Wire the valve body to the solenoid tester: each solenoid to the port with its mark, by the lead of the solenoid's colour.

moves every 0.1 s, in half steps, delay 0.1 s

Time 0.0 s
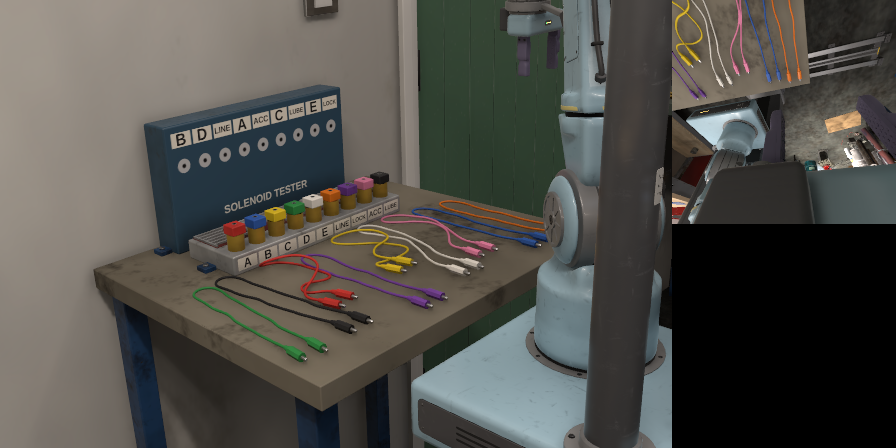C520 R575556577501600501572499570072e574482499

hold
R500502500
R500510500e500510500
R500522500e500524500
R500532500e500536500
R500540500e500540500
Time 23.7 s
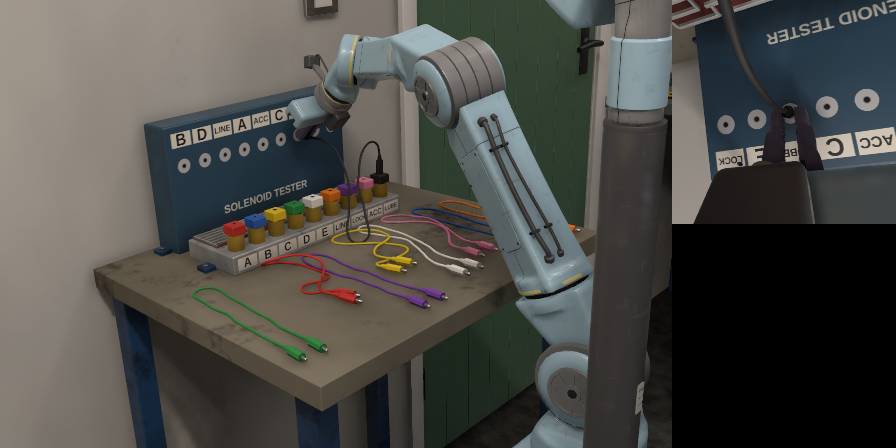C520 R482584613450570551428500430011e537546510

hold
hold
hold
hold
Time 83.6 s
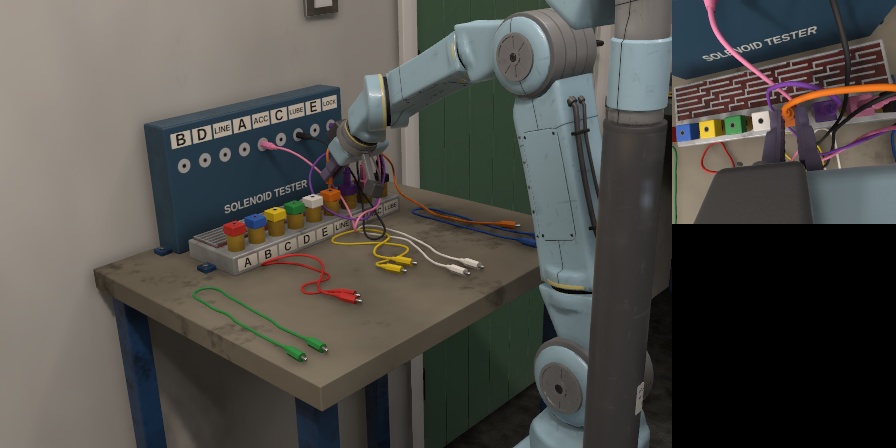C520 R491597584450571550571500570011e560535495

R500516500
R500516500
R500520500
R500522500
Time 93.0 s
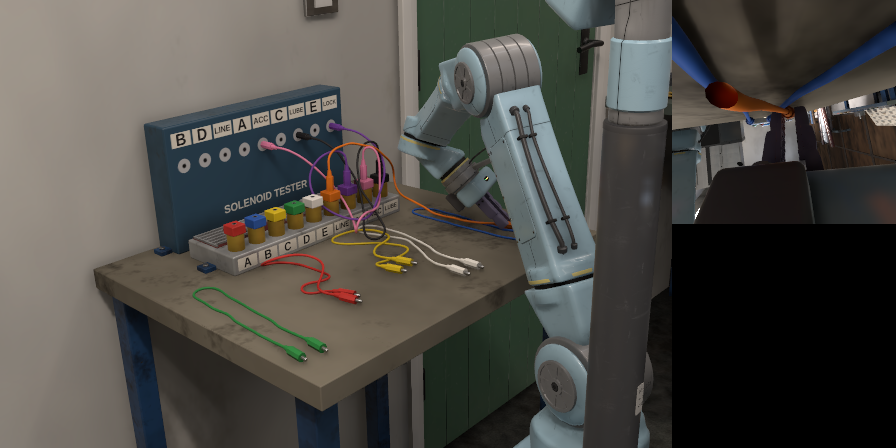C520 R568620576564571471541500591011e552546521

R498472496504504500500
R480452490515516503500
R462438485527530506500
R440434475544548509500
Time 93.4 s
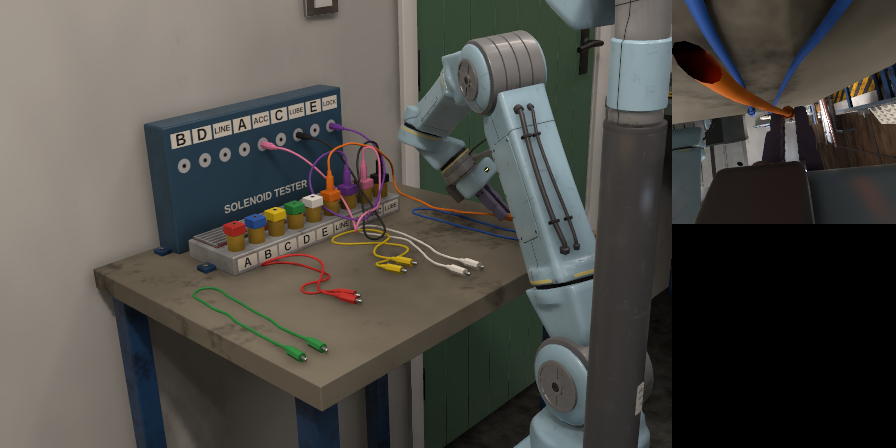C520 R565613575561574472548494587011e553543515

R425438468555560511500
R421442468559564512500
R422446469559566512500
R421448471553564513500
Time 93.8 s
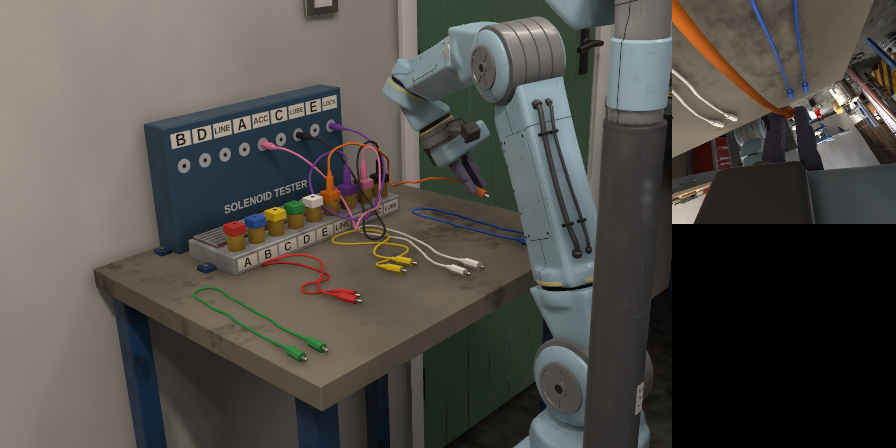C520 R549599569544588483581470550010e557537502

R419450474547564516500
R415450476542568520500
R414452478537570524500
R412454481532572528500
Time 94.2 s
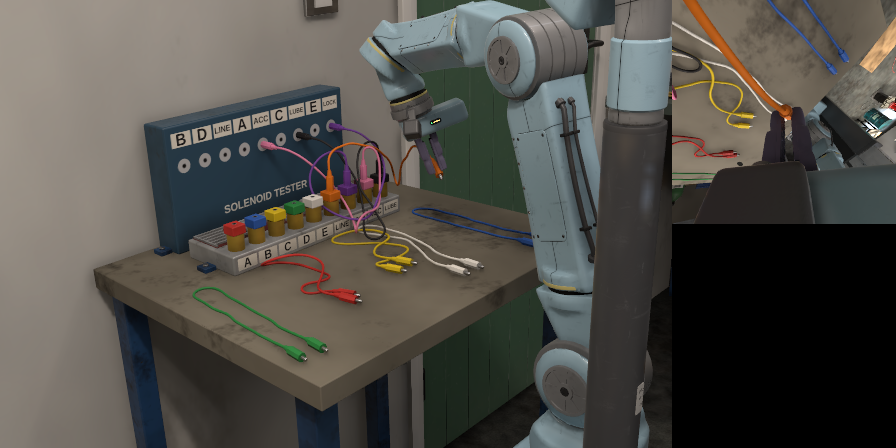C520 R531588563527596497596473494009e559535494

R413456484528570530500
R416458486527568532500
R419462488525566531500
R418462490523568531500
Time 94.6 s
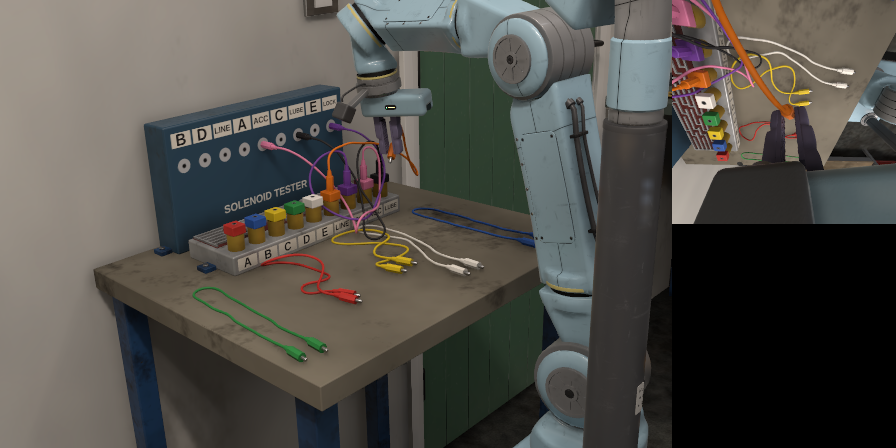C520 R513579560507599511583500444011e559534490

R419466493519566534500
R420472498514566538500
R421478504509566541500
R424484508506566547500
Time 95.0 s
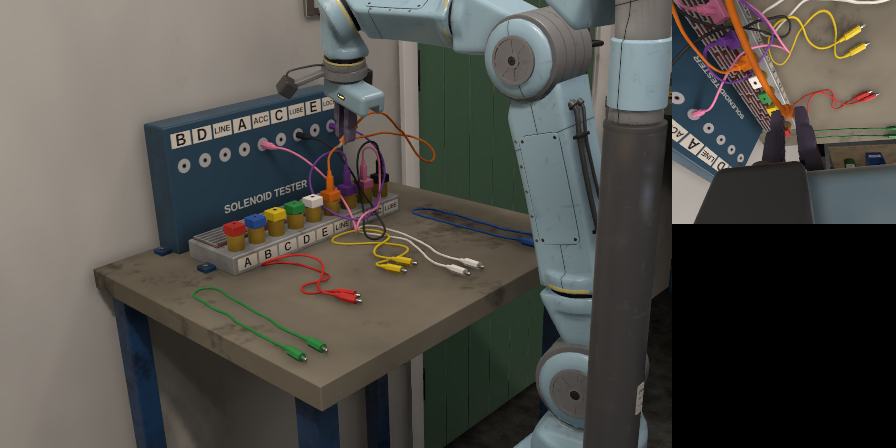C520 R495572559490596524542526413011e556535489

R427488510505564548500
R428490513502564549500
R430498519498562551500
R436504525494560553500
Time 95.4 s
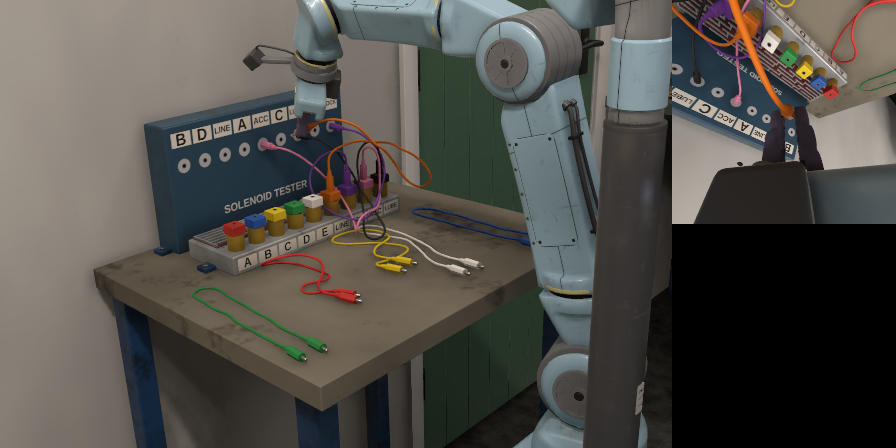C520 R479569561471588536486534407011e553535489

R437516535492560557500
R438530544488558559500
R446544546488548552500
R455554547491534537500
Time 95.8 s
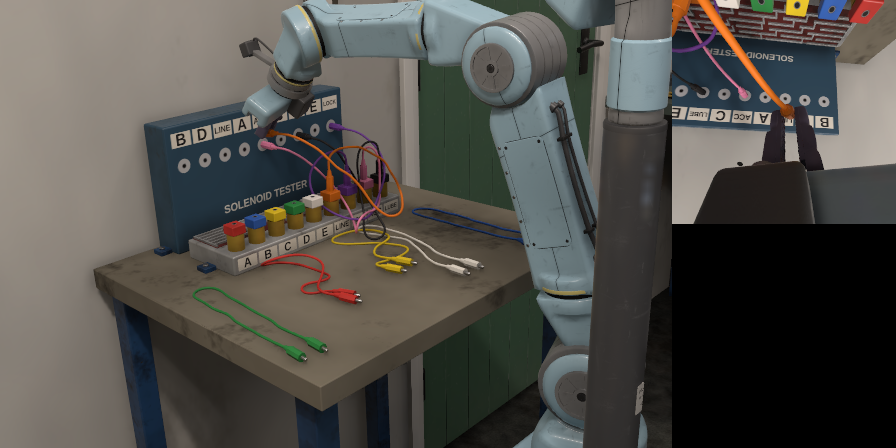C520 R464574570452574548435508424011e548537491

R463556543496520521500
R470550535
R479532525e466514512
R485516519500500500500e472510506
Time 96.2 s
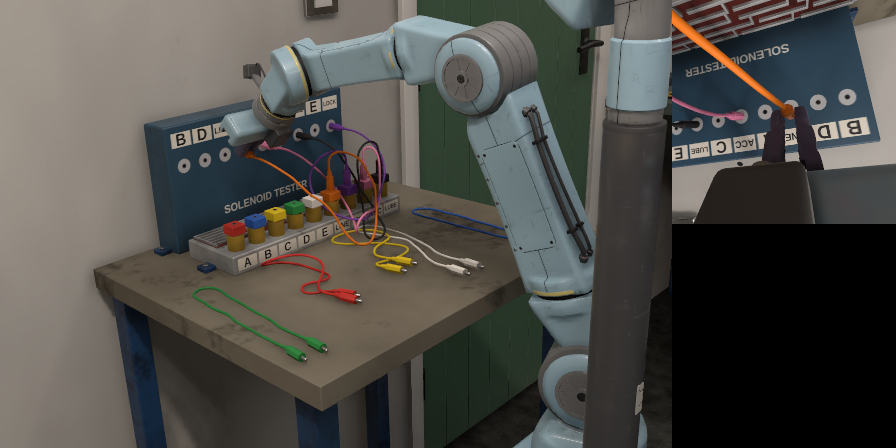C520 R458583577450570551429500430011e540540495

R492506509e483506501
R497502505e491504499
Re494502498
hold
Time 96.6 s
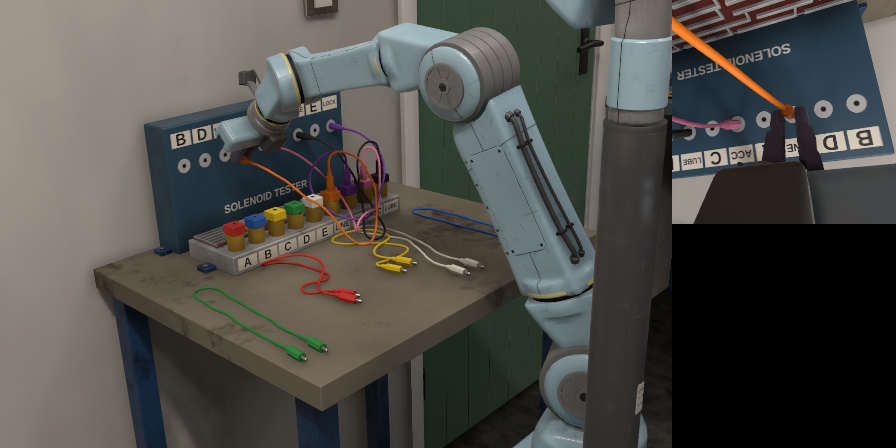C520 R456584579450570551429500430011e538541495

hold
R503500499499500497500
R504500498494500494500
R505500496487500487500e480508501
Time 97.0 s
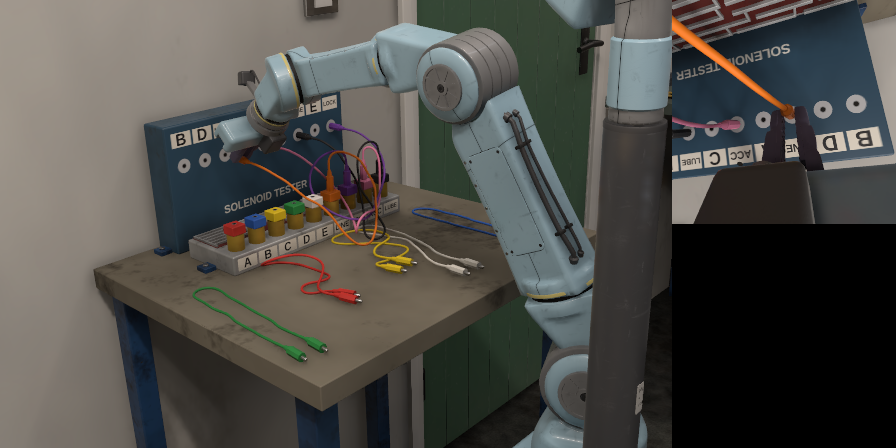C520 R456585579451571550429500430011e537541495

R507498493481500481500
R504498491484500485500
R505498496491500492500
hold
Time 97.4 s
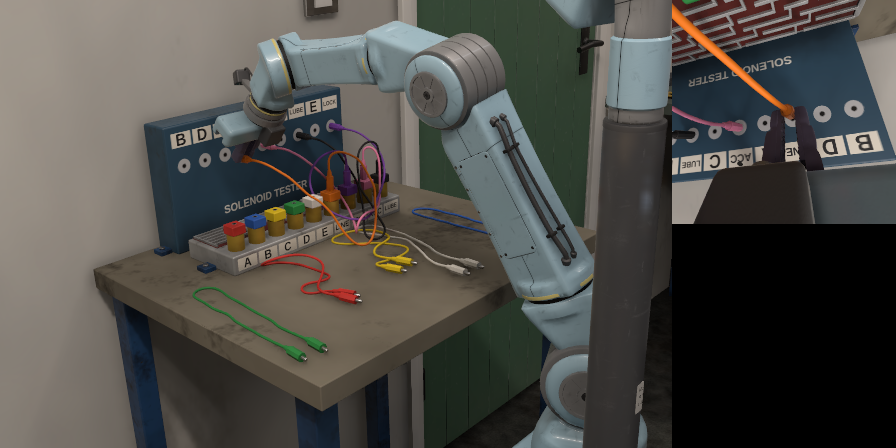C520 R457584578459581542429500430011e533543496

R500500500498500499500
hold
hold
hold
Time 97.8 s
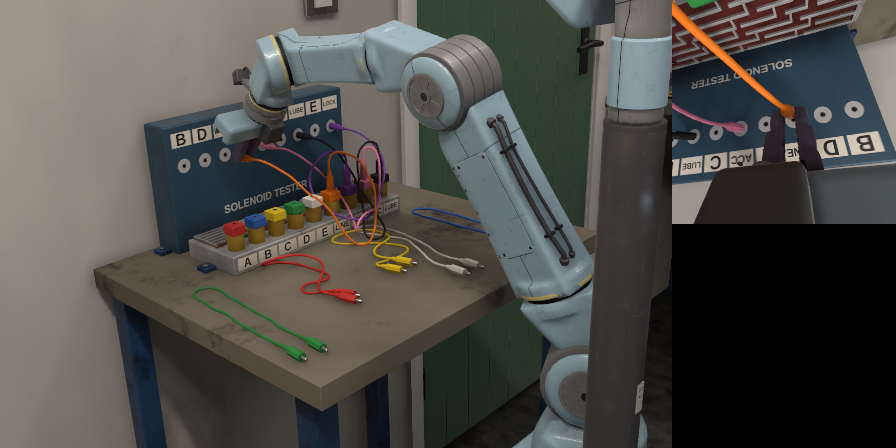C520 R458584578459582541429500430011e533543496

R493502507506500506500
R486504515512500510500
R485502516509500508500
R486500515
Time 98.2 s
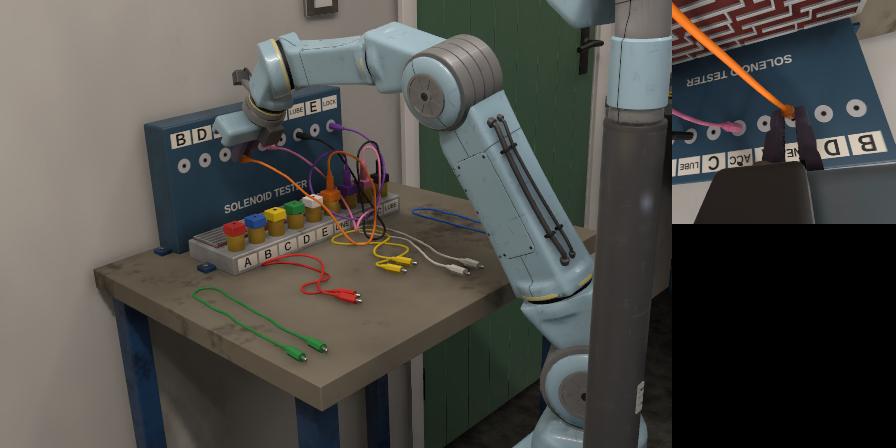C520 R456585580456578545429500430011e533543496

R487500513
R487500513
R490500512
R492500509
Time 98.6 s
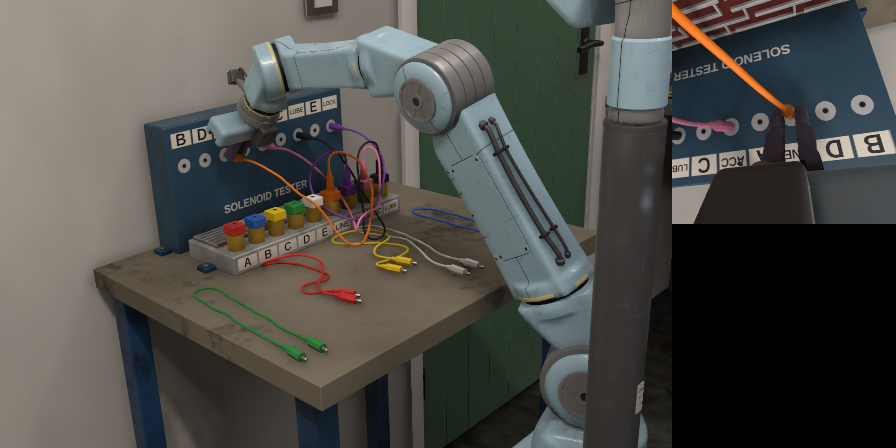C520 R453585583455577545429500430011e530545499

R492498509502500501500
R490498512
R486498515
R484500518
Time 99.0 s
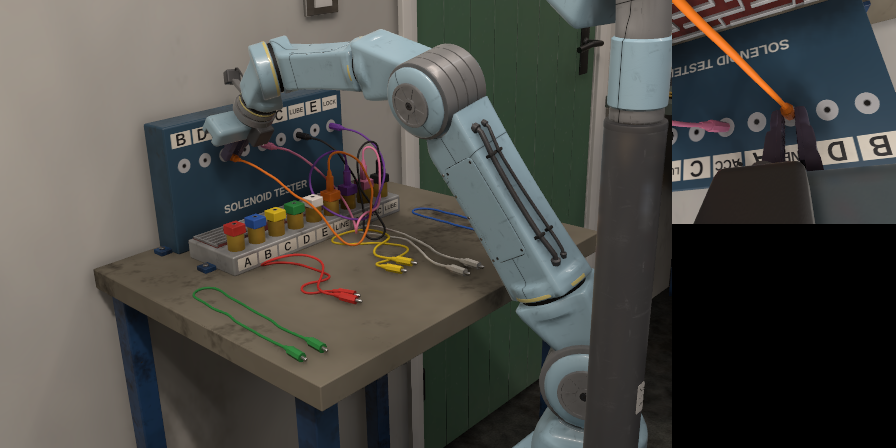C520 R451585584456578545429500430011e528547501

R485500516
R487500516
R491502511
R496502507
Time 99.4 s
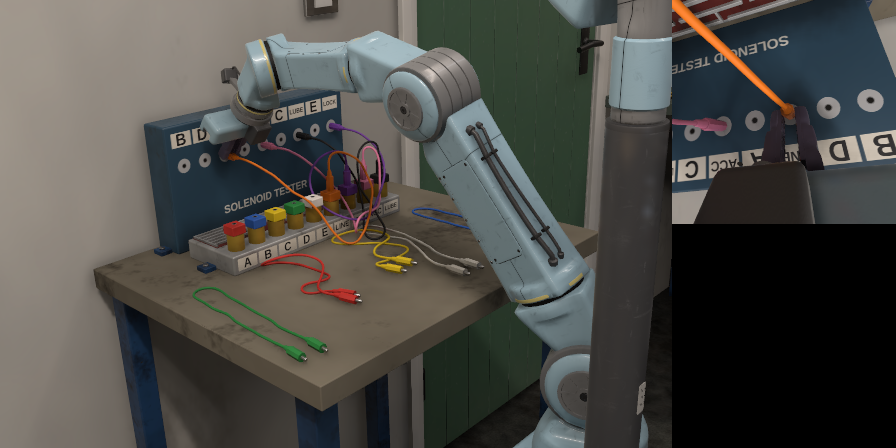C520 R451584585456578544429500430012e527548501

R499502502
R502502501
hold
hold
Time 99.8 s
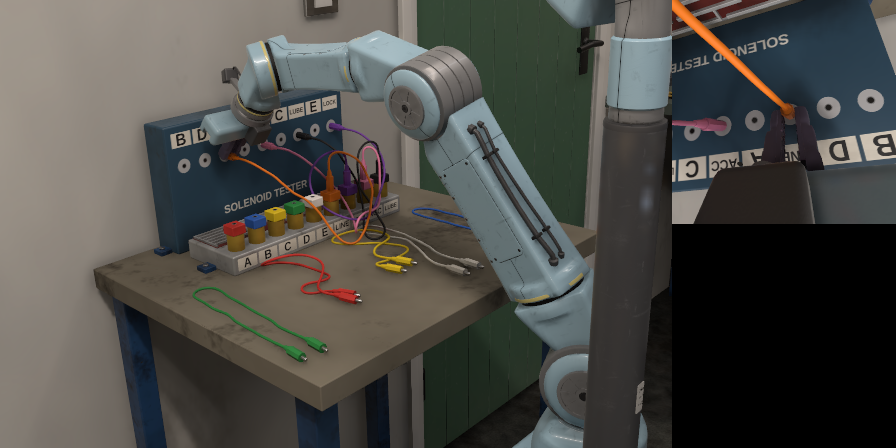C520 R451584585455577546429500430011e528547500

R502502501498500499510
hold
hold
hold
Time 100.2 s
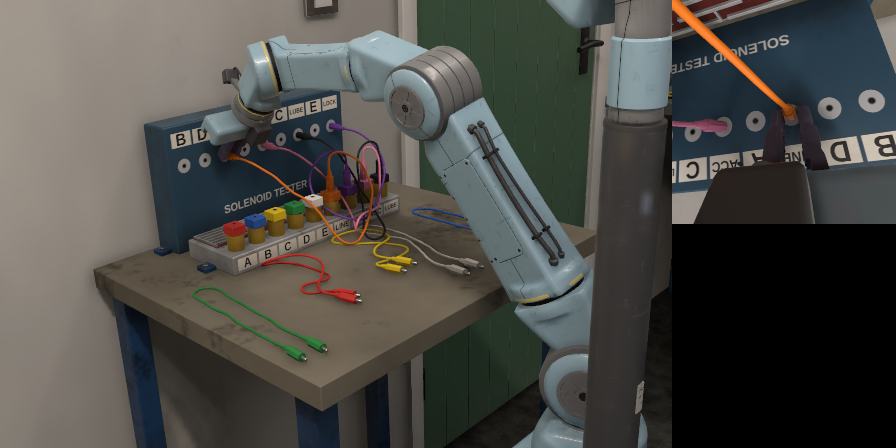C520 R451585585455577545429500430022e528547501

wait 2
R501498498
R502494497
R513482492
R524470482501496498500
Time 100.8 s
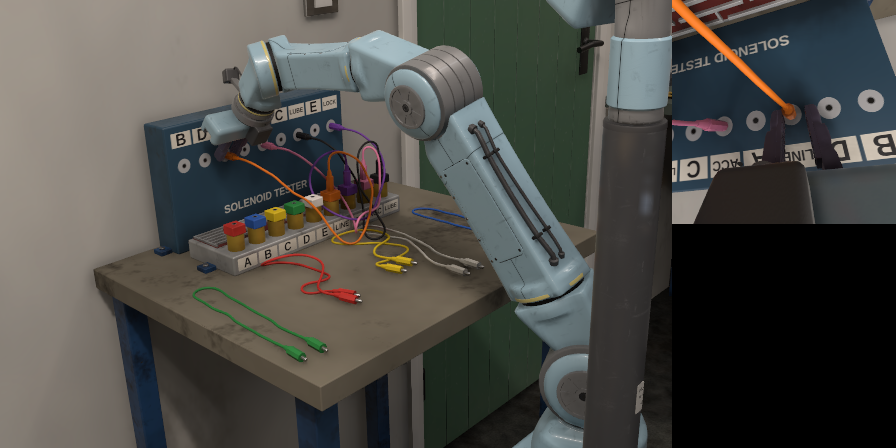C520 R451584584455577545429500430022e529546500

R540458471502486489500
R550460463501472479500
R560472463500454467500
R563486465500440455500
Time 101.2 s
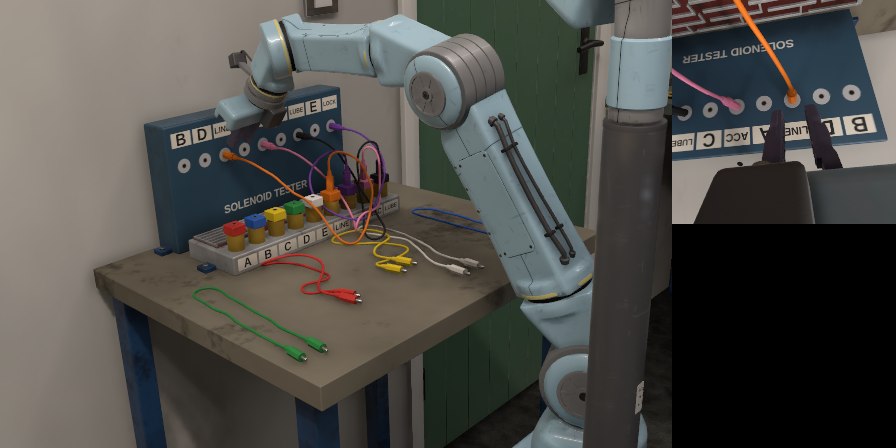C520 R461576577457581539441508420022e537541497

R564498467500432452500
R564502467500428452500
R563506469495426456500
R560512470492426461500
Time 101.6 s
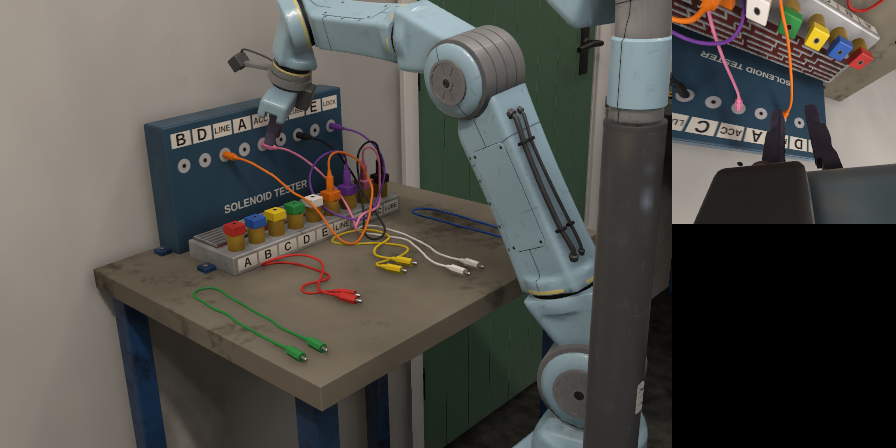C520 R474575570473594522492520402022e541540499

R563516469487424465500
R561518468485424469500
R563520469481422471500
R563522469477422476500
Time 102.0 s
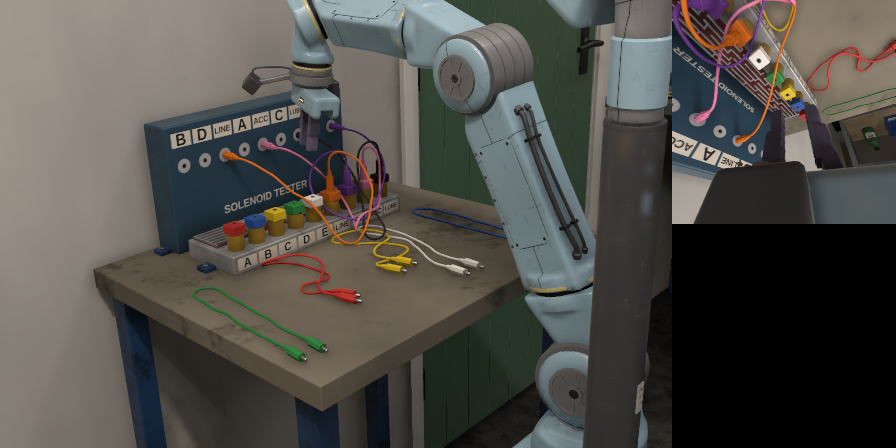C520 R488578563491600502550506414022e544540501

R563528469473422480500
R563532469469422485500
R563534469465422487500
R563536469463424491500
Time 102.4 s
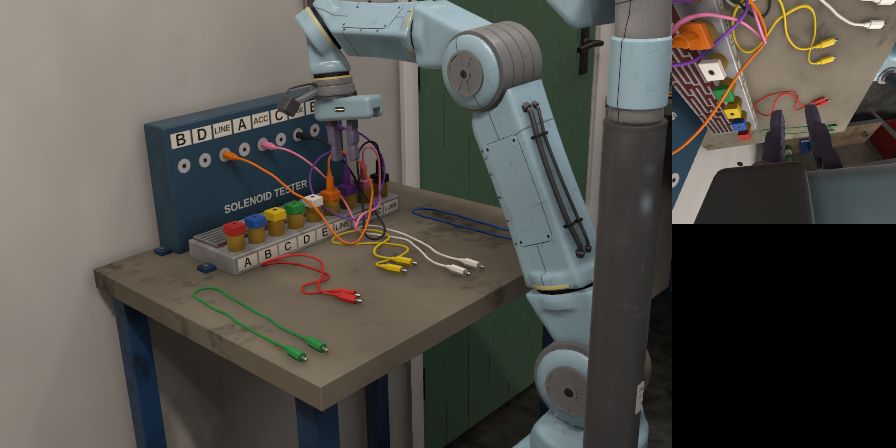C520 R501584556509598481588483456022e547539503

R563540469458424494500
R566544469453426498500
R567550467448426502500
R567554467444428506500
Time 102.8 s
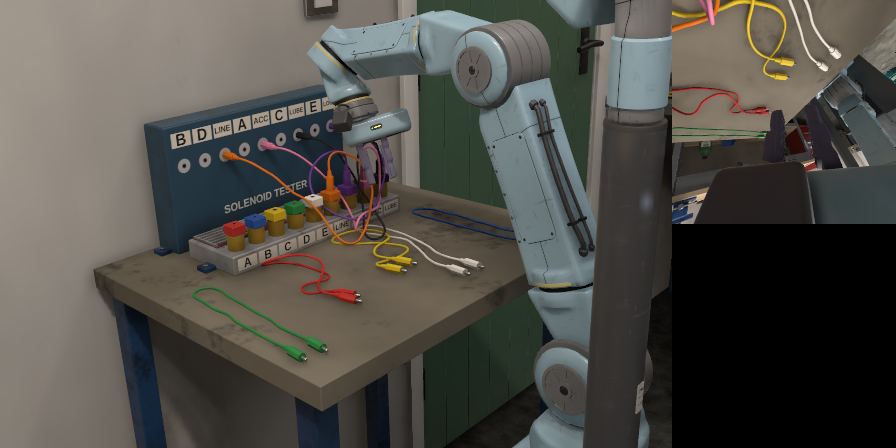C520 R515593549528588462596477517022e550539505

R563554469445434507500
R556548472453444506500
R544536476469462504500
R527524484483480504500
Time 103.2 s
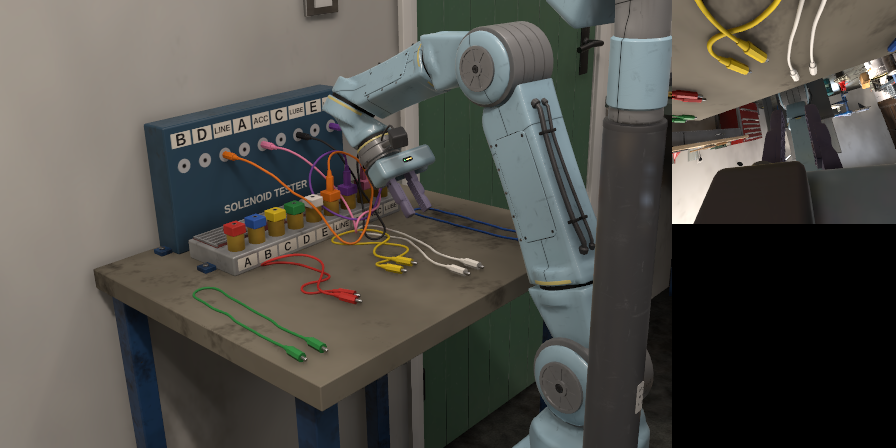C520 R528604542545573448578496563022e551540508

R512512493494492501500
R504504498
hold
R500500500
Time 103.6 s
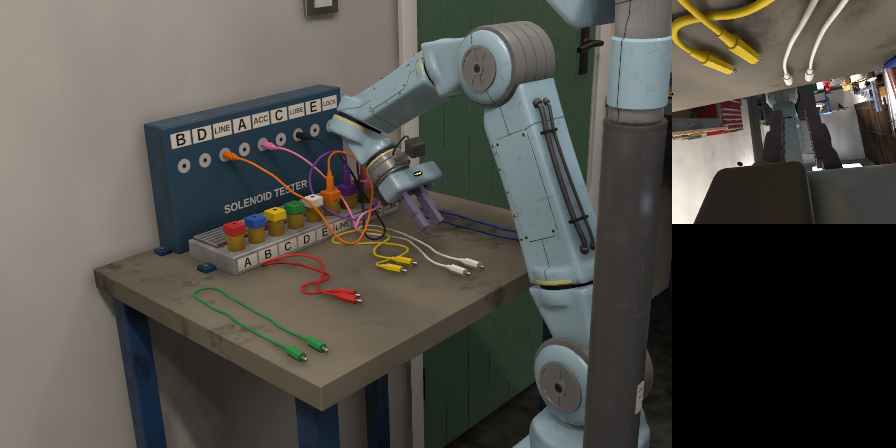C520 R530607541548571448574500567022e552540507

hold
hold
R502504497500500500497
R507510490
R520524477
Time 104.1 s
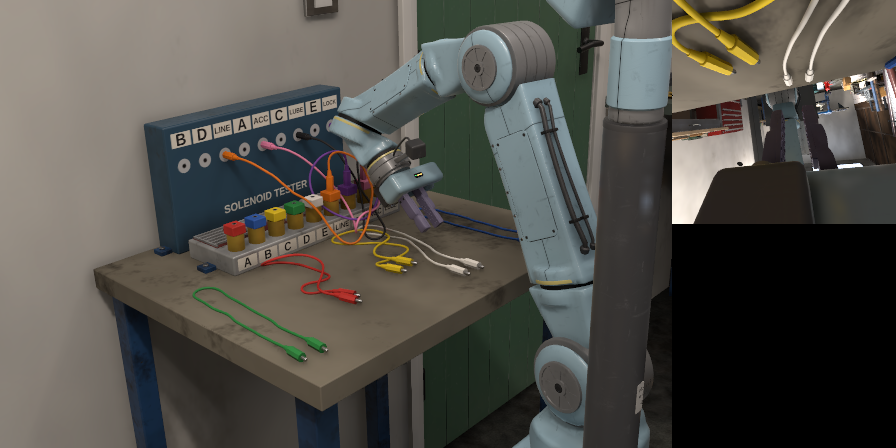C520 R531608540548571448574500567019e552540507

R530540465
R534548462
R531548467
R521538478
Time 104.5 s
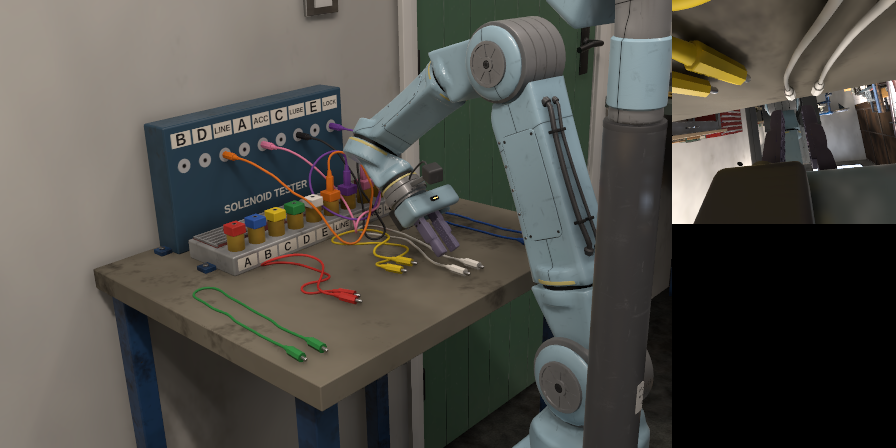C520 R538618532547571448574500567019e554538504

R511528490
R507518497
R503508499
hold
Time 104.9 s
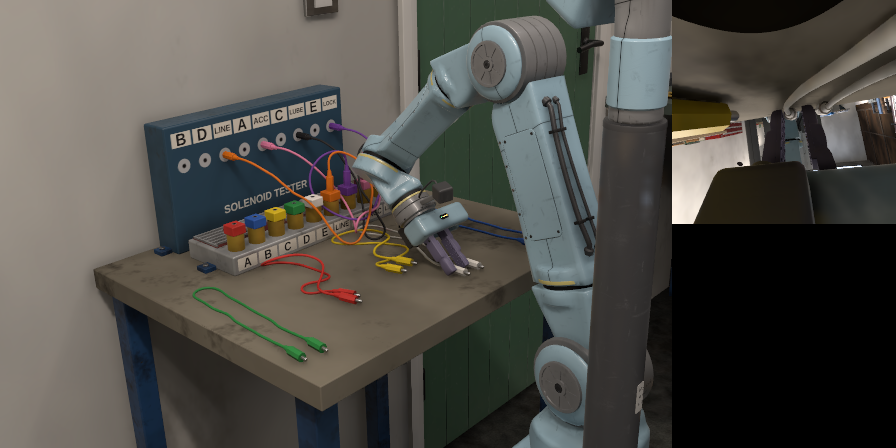C520 R539621531547571448574500567018e554538504

hold
R500502500500500500491
R500502500500500500491
R500502500499500502491
R500502500499500502494
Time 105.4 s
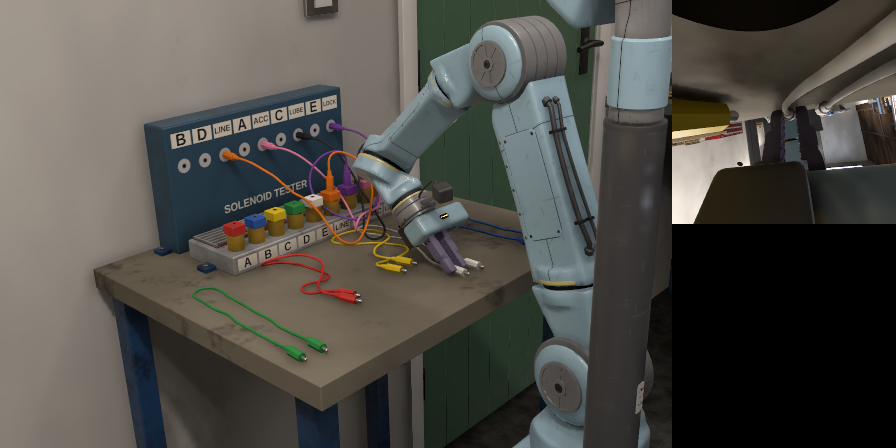C520 R539621531547571448574500567012e554538504

R500502500500500500494
R500502500500500500494
hold
hold
R498500499
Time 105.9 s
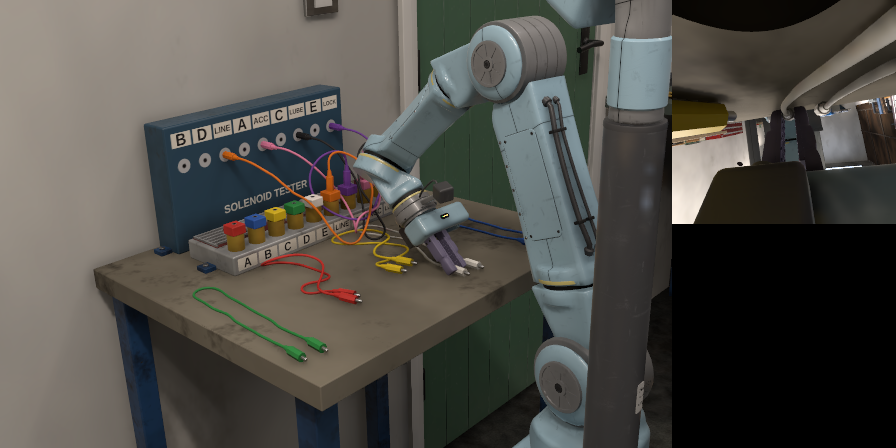C520 R539621531547571448574500567011e554538504

R498496499
R498482499502500501500
R497466501506504502500
R490452501517514504500
R480444501529526507500
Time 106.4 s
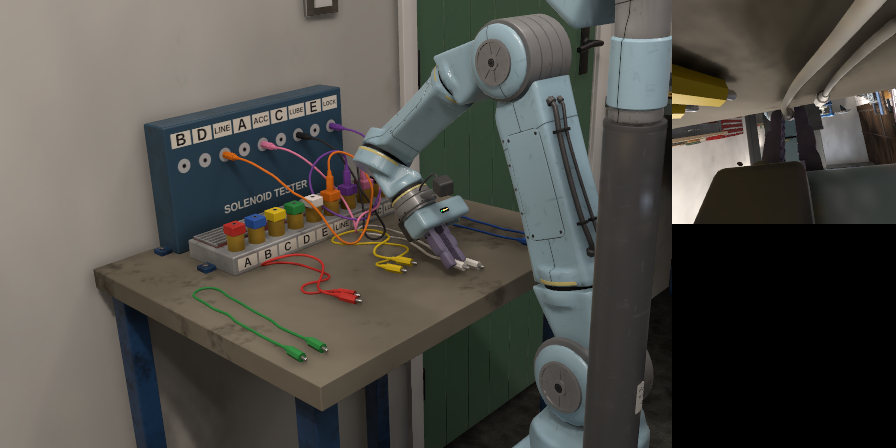C520 R539616531545573449576498565011e557536499

R467440503547542512500
R457444508560556515500
R449444512559566519500
R441446517554570523500
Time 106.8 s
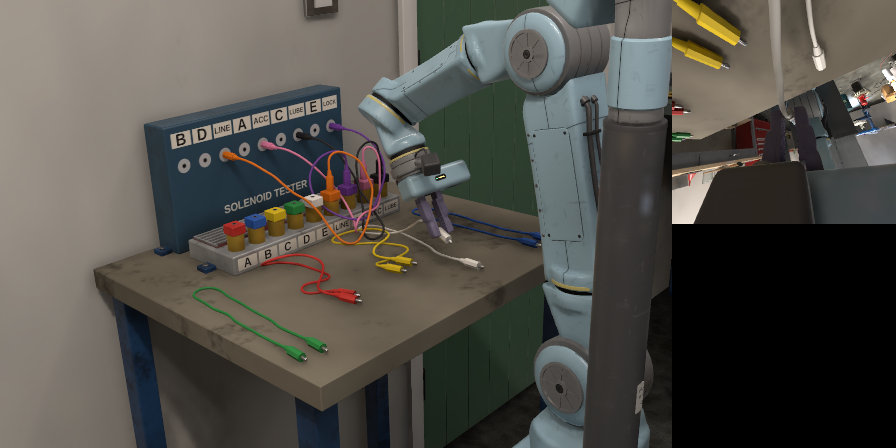C520 R531604532523592468594487533011e567532485

R436446521549570527500
R434448524543568530500
R428448537539564535500
R422446554538560541500
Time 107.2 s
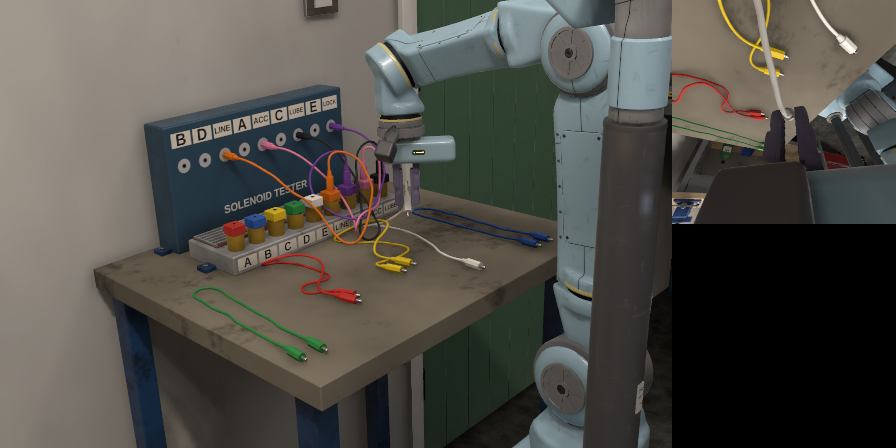C520 R517592538494600499598506479011e572532476

R418446571537548543500
R418450583538530544500
R422462588542504534500
R432474587548474517500
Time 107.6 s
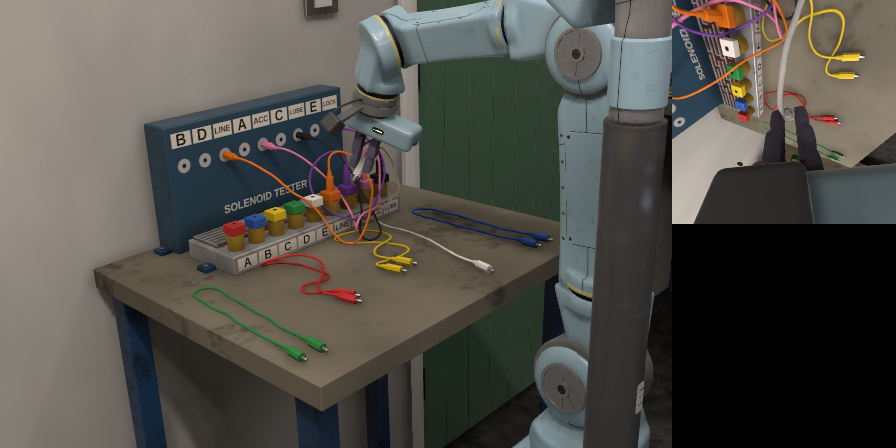C520 R500580553468589531581543460011e570532478

R441488581555450500500
R452500571559434486500
R463512557557428475500
R473522545553428465500
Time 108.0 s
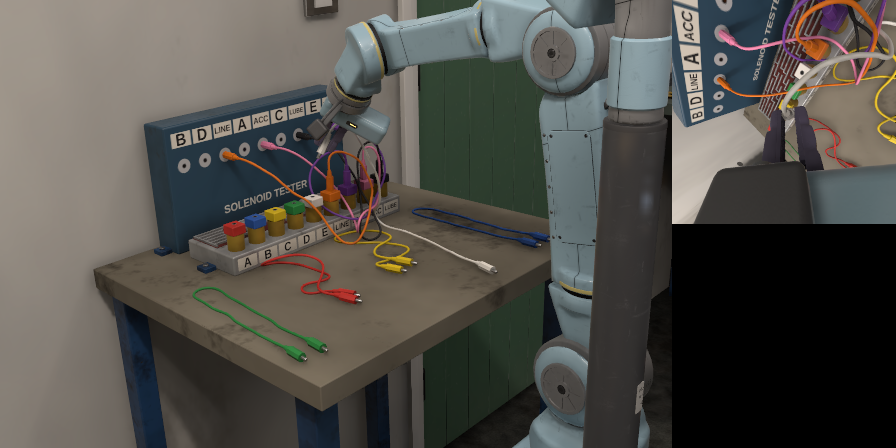C520 R488578569454574548588547512011e565533485

R479532532549432460500
R486538522545438460500
R491538513532452468500
R497530508519472481500
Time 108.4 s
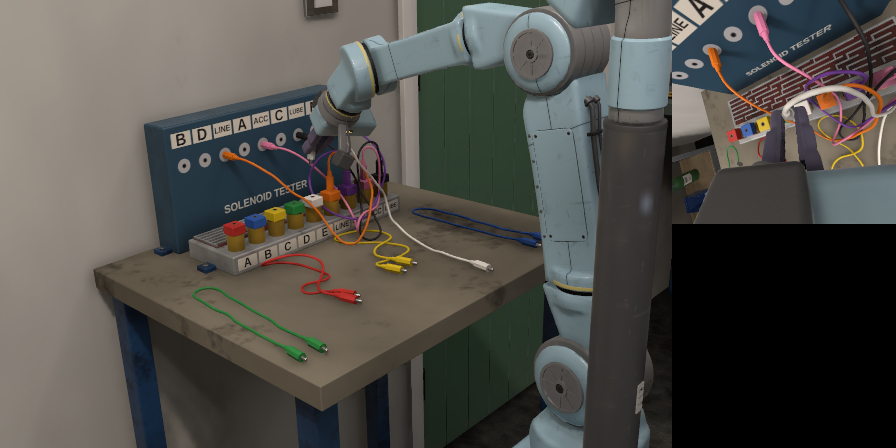C520 R484584576451571550577509563011e562534491

R500522504509488489500
R499512502
R500504500
R500502500
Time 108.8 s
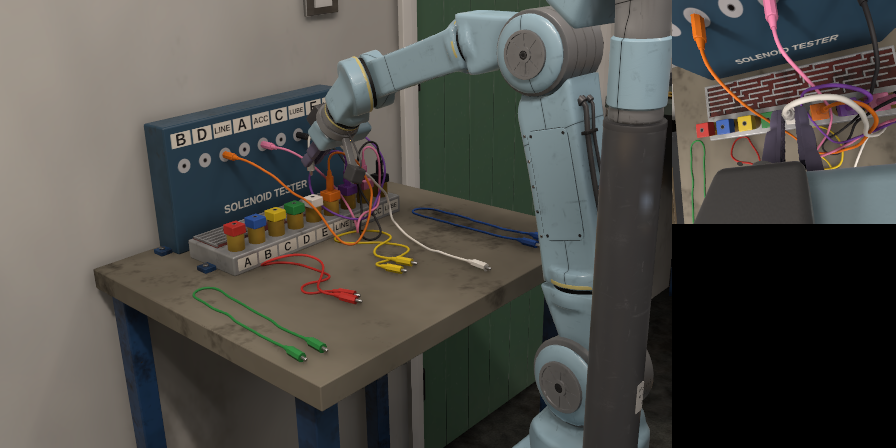C520 R484588577451572550572500570011e561534492

hold
hold
R500502500
R500510500
R500520500500498500500
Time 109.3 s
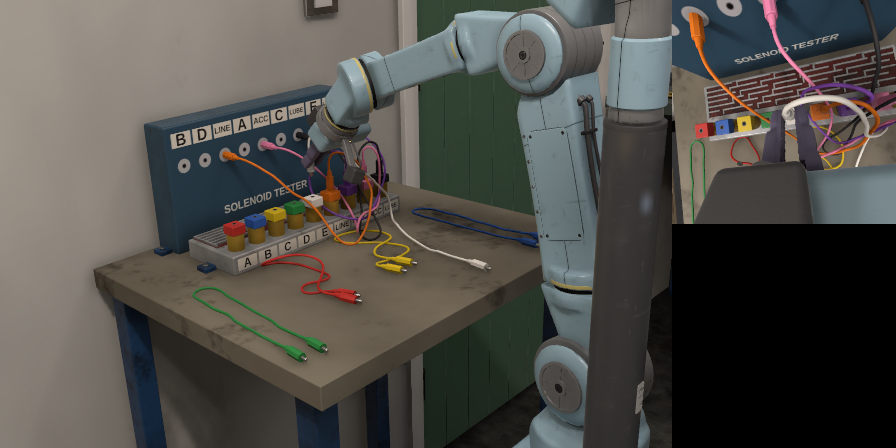C520 R484589577451572550572500570011e561534492

R498528499
R500532500
R500528500
R500522500
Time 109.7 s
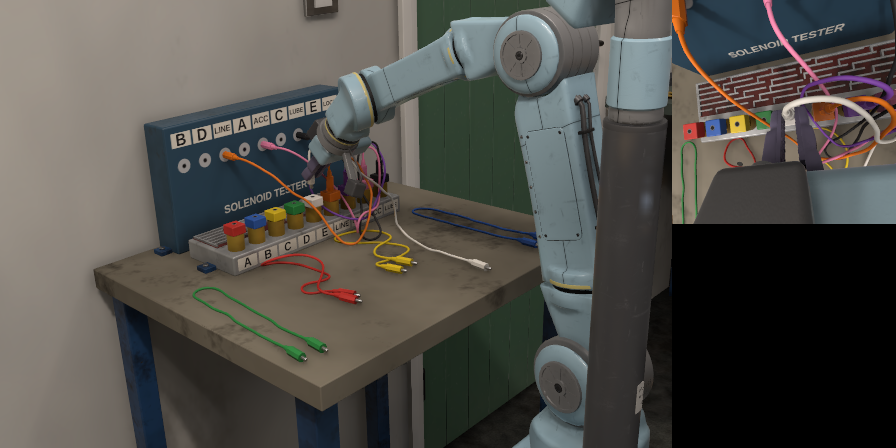C520 R484595577451572550571500570011e560534493

R500516500
R500512500
R500512500
R499516502
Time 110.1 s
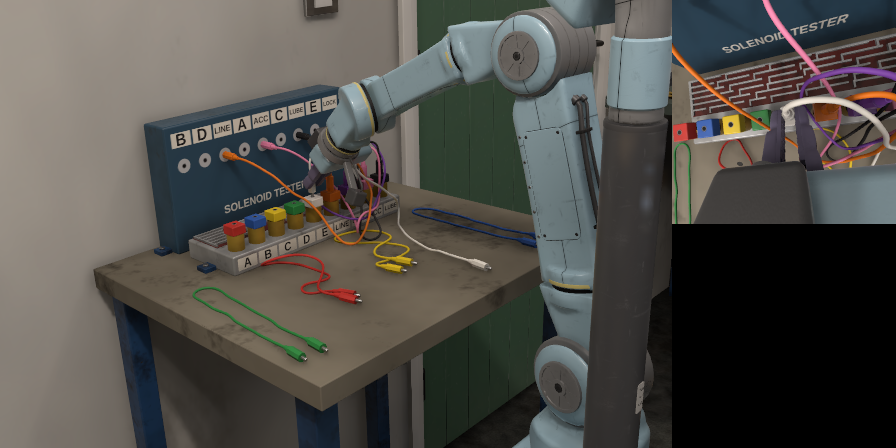C520 R484598576451571550571500570011e560535494

R499520502
R499524502
R499526502
hold
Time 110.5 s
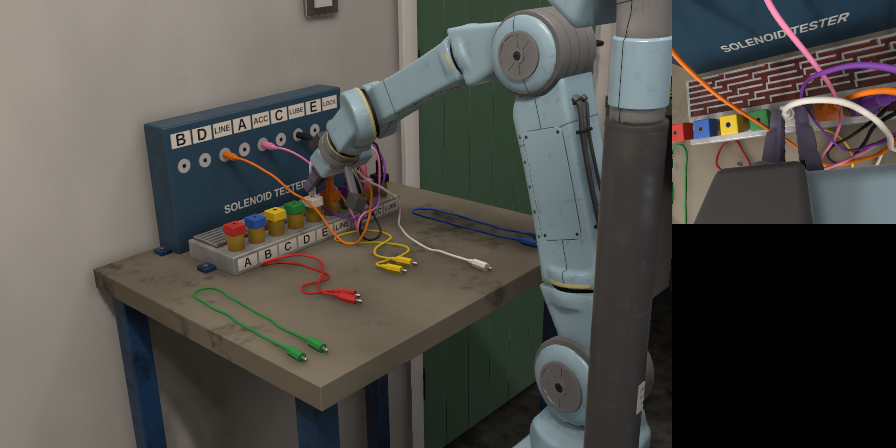C520 R484600576450570551571500570011e560535494

R499512502
R499508502
R499502502
R499500502
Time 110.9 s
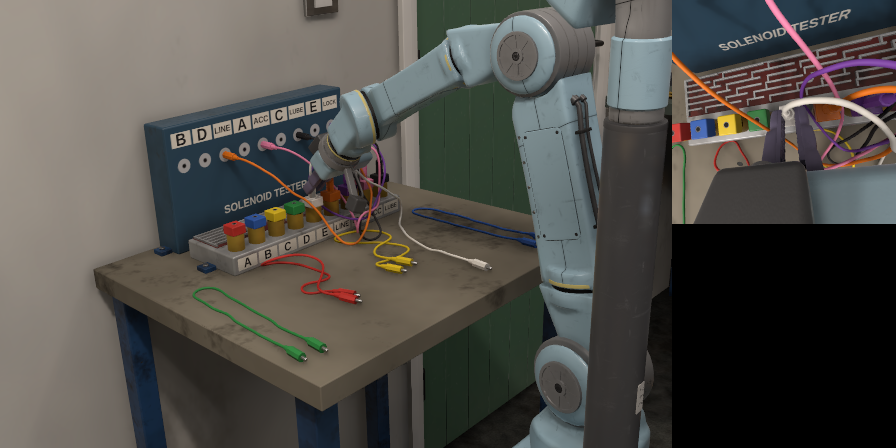C520 R484600576451571550571500570011e560535494

R499498502
hold
hold
R499498502502500501510
hold
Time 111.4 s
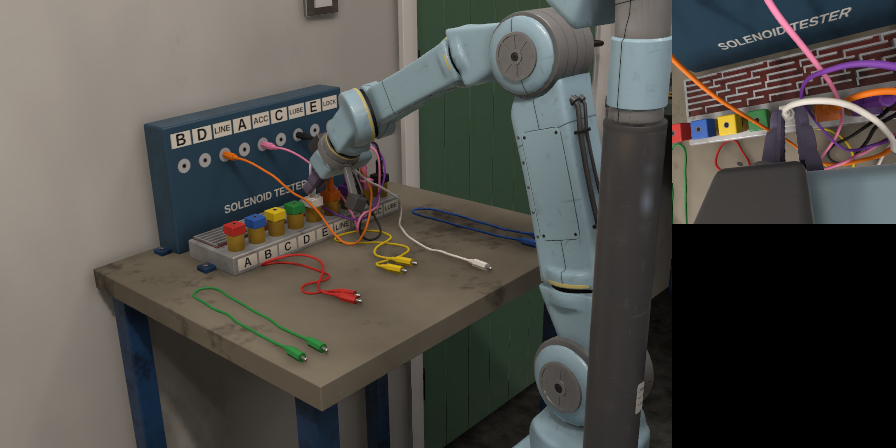C520 R484600577451572550571500570011e560535494

hold
R502500501
hold
hold
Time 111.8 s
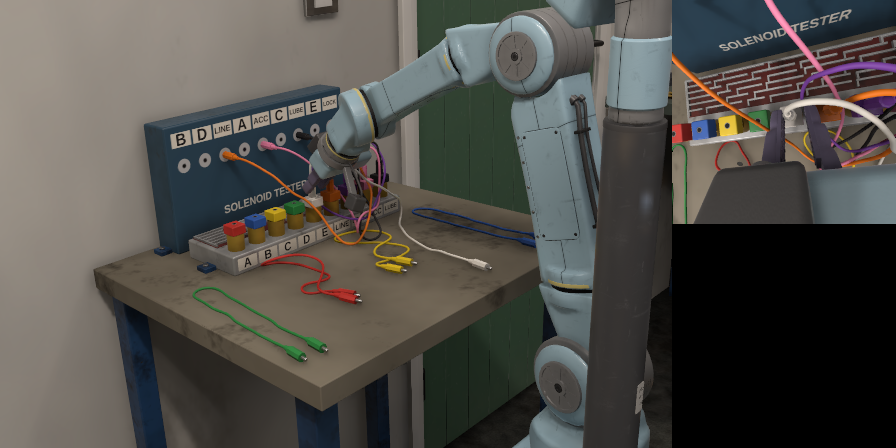C520 R483600577451571550571500570021e560535494

hold
hold
R501500498
R505496496
R511484486498500499500
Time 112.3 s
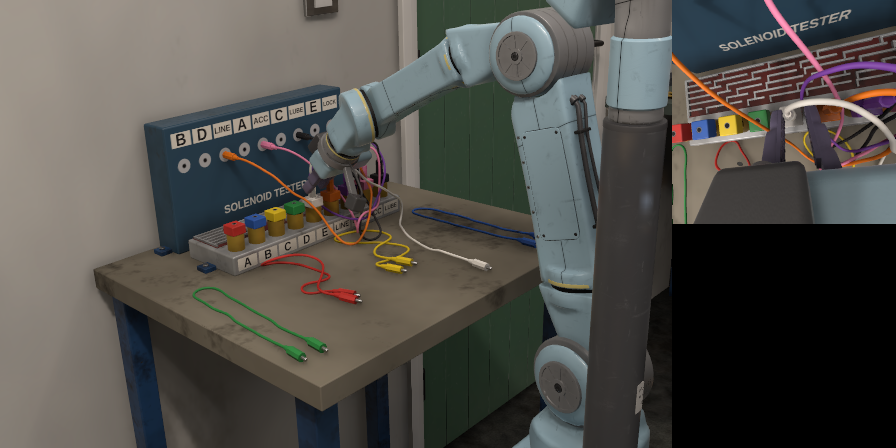C520 R484599576451571550571500570021e560535494

R522472476495500497500
R543470463484502487500
R563474455474502478500
R570492457465500470500
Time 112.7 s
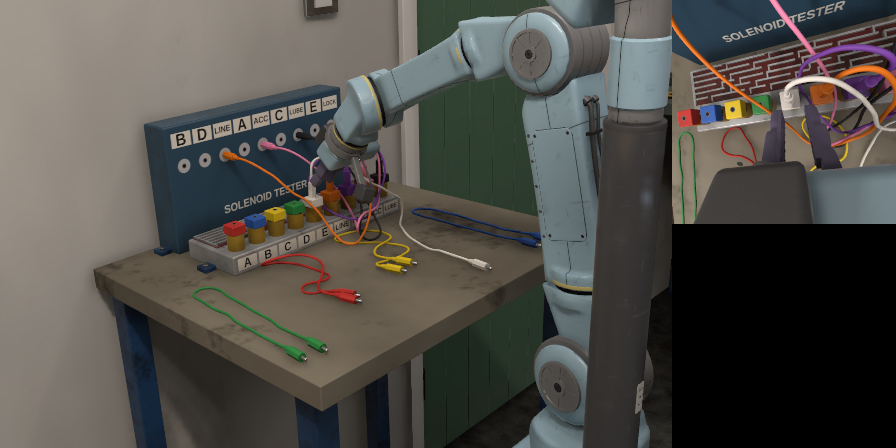C520 R490594570456578544572501570021e565533487

R569508466457500463500
R566516471454502461500
R568518468453502458500
R571522467452502457500
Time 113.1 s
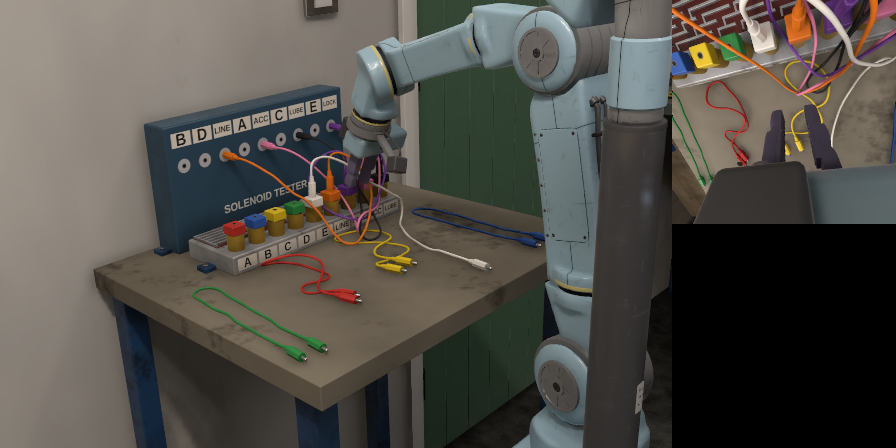C520 R507596561483598513574504568021e564533490

R573522468450502456500
R576524468448502452500e480516556
R582524465444502447500
R582524465444502447500
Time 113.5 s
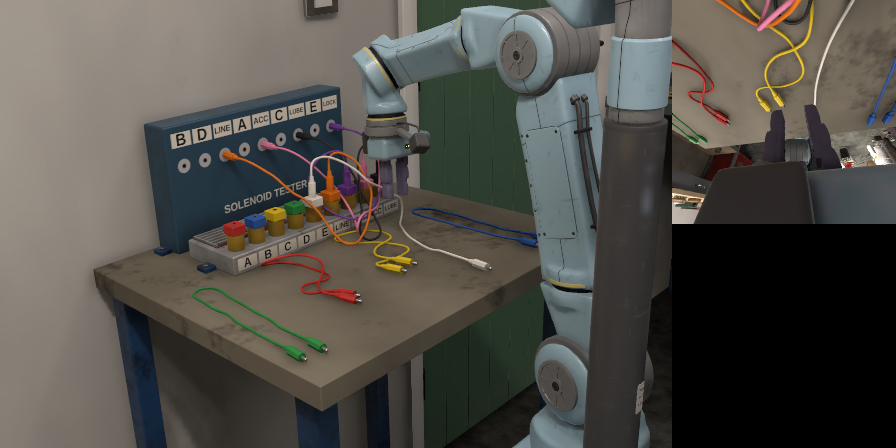C520 R521600555512597480576504565021e560536500

R580524464447502449500
R569524466456500455500
R550520475470500469500
R527514484484500485500
